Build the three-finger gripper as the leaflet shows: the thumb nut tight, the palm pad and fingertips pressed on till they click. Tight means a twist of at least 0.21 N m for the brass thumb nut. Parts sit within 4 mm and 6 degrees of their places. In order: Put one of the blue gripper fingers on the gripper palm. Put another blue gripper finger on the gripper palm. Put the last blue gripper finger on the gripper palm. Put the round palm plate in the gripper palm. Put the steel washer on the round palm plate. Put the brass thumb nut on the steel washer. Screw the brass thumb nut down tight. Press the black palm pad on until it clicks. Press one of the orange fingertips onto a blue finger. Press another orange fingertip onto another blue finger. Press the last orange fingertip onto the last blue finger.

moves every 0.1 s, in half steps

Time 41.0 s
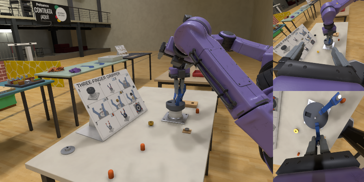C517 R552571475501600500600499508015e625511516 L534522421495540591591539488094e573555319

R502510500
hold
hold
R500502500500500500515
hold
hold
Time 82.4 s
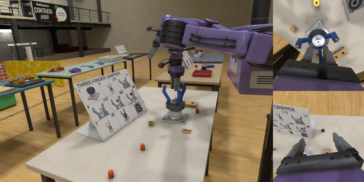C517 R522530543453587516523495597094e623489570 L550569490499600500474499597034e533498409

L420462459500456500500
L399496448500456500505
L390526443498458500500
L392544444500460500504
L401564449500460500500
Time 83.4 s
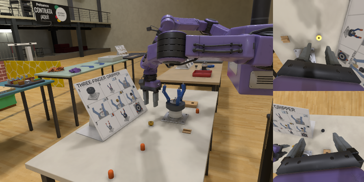C517 R522530543453587516523495597094e623489571 L515587473500600500423500563048e528509393

L494594497500472502500
L498574500500478502500
L500544500
hold
hold
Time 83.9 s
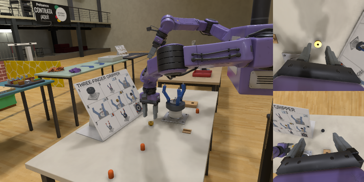C517 R522530543453587516523495597094e623489570 L514602472499600500414500551048e528518395

L502500500502500500500
hold
hold
hold
L502518498498494500500
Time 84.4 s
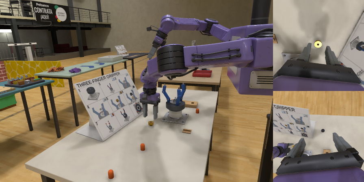C517 R522530543453587516523495597094e623489570 L514602472499600500414499551048e528518394

L502536496498490498500
L502546496
L500542498
L500530500500498500500
L500518500
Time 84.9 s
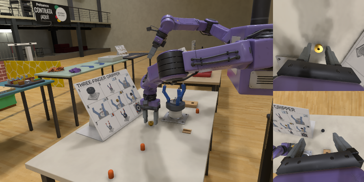C517 R522530543453587516523495597094e623489570 L515610472500600499412501547048e529522396

hold
hold
hold
L500500500500500500460
L500500500500500500460
L500500500500500500463
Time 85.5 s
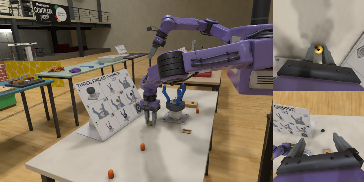C517 R522530543453587516523495597094e623489570 L515611472500600499412500547028e529523396

hold
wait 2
L500478500
L500452500
L500418500
L502394500
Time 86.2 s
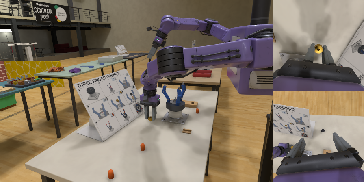C517 R522530543453587516523495597094e623489570 L515602472500600500412500547028e528519395

L511380505
L526378515500498500500
L545386525
L562394535500496500500
L576406543498496498500
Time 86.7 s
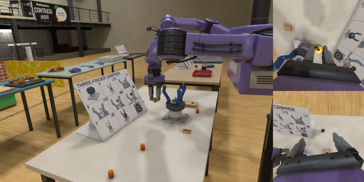C517 R522530543453587516523495597094e623489570 L523577477499600500411499545028e528506394

L585414548500494498500
L591424552500494498500
L595432555500494500500
L598452555500494500500
L597478553500494500500
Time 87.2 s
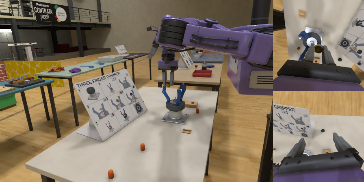C517 R522530543453587516523495597094e623489570 L543562488500600500409500541028e531498404

L578524543500494500500
L553560530
L528574515
L511566505
L504542500
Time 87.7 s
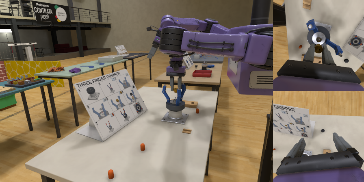C517 R522530543453587516523495597094e623489570 L552574493500600500408500539028e533504413

hold
hold
hold
hold
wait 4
L497506492
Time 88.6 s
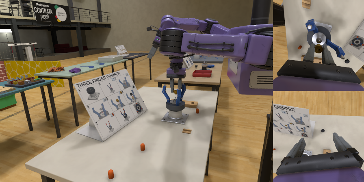C517 R522530543453587516523495597094e623489570 L552575493500600500408500539028e533505413

L492514483
L492520481500500498500
L496520485
L497518492
L498514498
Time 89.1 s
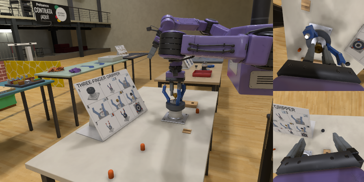C517 R522530543453587516523495597094e623489570 L551579490501600500408501539028e532507410

L500508500
hold
hold
hold
L500504500
L500508500
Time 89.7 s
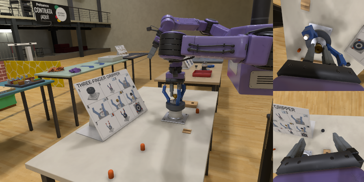C517 R522530543453587516523495597094e623489570 L551581490501600500408500539028e532508410

hold
L500504500500506500500
L500500500500544500500
L500500500500584500500
L500500500500616500500
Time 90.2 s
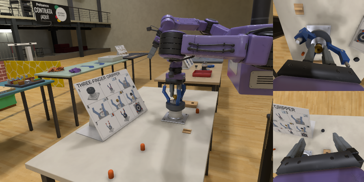C517 R522530543453587516523495597094e623489570 L551581490501600500419501558028e532507411

L500502500500626500500
L500500498500628500500
L500500498500628500500
L500500498500630500500
L500500498500630500500
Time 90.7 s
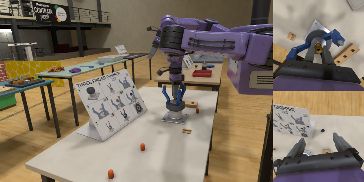C517 R522530543453587516523495597094e623489570 L551581491500600500511500599028e533503412

L500500498500630500500
L500500496500630500500
L500500496500630500500
L500500496500630500500
L500500496500630500500
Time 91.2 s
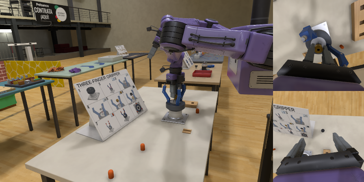C517 R522530543453587516523495597094e623489571 L551581491500600500589500546028e534500413

L500500496500630498500
L500500496500630498500
L498500496500628500500
L498500496500628500500
L498500496500628500500
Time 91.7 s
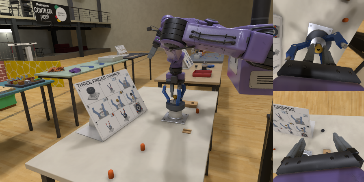C517 R522530543453587516523495597094e623489570 L551581491500600500588500453028e534498413

L498500496500630500500
L498500496500630500500
L496500496500630500500
L496500496500630500500
L496500496500630502500
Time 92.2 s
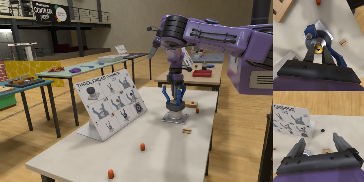C517 R522530543453587516523495597094e623489570 L551581491501600500519500402028e535496413

L496500498500630502500
L496500498500628502500
L496500498500628500500
L496500498500630500500
L496500498500622500500
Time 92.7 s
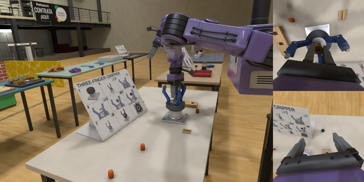C517 R522530543453587516523495597094e623489570 L551581490501600500423500436028e535495414

L498500500500586500500
L498500500500544500500
hold
hold
hold
L498500500502500500510
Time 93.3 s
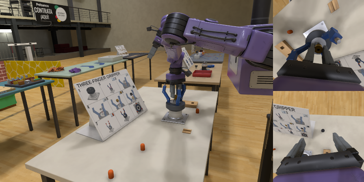C517 R522530543453587516523495597094e623489571 L551581490501600500408500460028e536495414

L498500500502500500509
L498500500500500500500
hold
L502500500500492500500
L502500498500454500500
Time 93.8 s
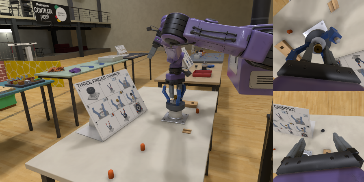C517 R522530543453587516523495597094e623489571 L551581490500600500409500459037e536495414

L500500498500412500500
L500500498500380500500e500498500
L500500500500368500500
L500500500500364500500
L500500500500364500500
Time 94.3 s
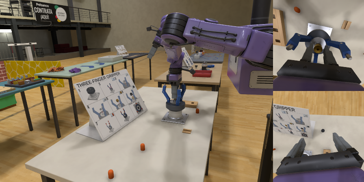C517 R522530543453587516523495597094e623489571 L551582490500600500467500406037e535495414

L500500500500364500500
L500500500500364500500
L500500500500362500500
L500498500500364500500
L500498500500364500500
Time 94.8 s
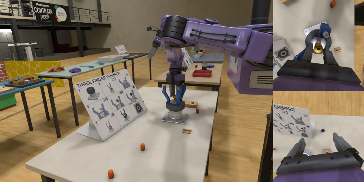C517 R522530543453587516523495597094e623489571 L551582490500600500556500417037e535497413

L500500500500364500500
L500500498498364500500
L500500500498364500500
L500500500500364500500
L500500500500364502500
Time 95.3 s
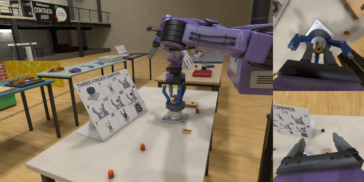C517 R522530543453587516523495597094e623489571 L551581490500600500600500505037e534499413

L500500498500364502500
L502500500500364500500
L500500500500362500500e498508498
L500500500500362500500
L500500500500364500500
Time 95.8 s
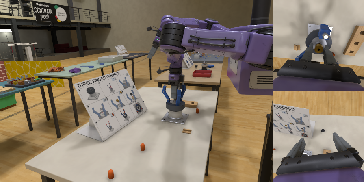C517 R522530543453587516523495597094e623489570 L551581490500600500547500588037e533501412

L502500500500364500500
L500500500500364500500
L500500498498364500500
L500500498498364500500
L500500500500364500500
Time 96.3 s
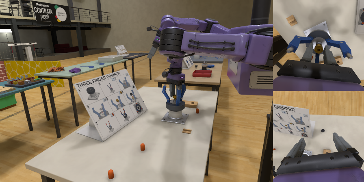C517 R522530543453587516523495597094e623489570 L551581490501600500440501580037e532505411

L500500500500364500500
L500500500500372500500
L500500500500410500500
L500500500500452500463
hold
